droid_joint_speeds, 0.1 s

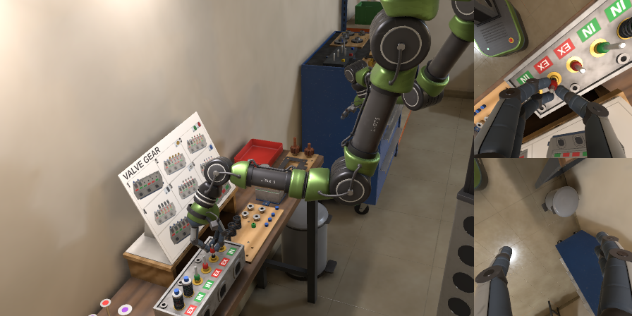R joints 20 21 71 -13 -113 -19, 559 -414 959, 27 -10 -96, 96 -1 27, 126, tips 0 -75 146, 12 74 147, -12 74 147. L joints 33 7 91 -24 -70 -145, 447 515 971, -9 -4 -99, 37 93 -7, 3, tips 0 12 145, 12 -12 147, -12 -5 145. Torso joints 813. Base. Camera -413 1164 1867, 64 -58 -50, -70 -71 -8

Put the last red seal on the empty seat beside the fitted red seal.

[0.00, 0.00, 0.00, 0.00, 0.00, 0.00, 0.00, 0.000, 0.000, 0.000, 0.000, 0.000, 0.000, 0.000, 0.000, 0.000, 0.00, 0.00, -0.05, -0.01, 0.05, 0.03, 1.00, 0.000, 0.000, 0.000, 0.000, 0.000, 0.000, 0.000, 0.000, 0.000, 0.000, 0.000, 0.000, 0.00]
